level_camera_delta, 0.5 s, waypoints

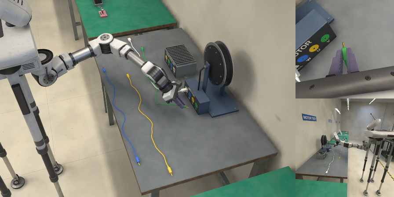R 167 1140 1162, 62 77 -17, -25 -1 -97, 11. Base. Camera 1222, -1 69 73, 100 1 0

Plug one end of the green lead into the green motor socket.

R526520515501457500489 B500500500
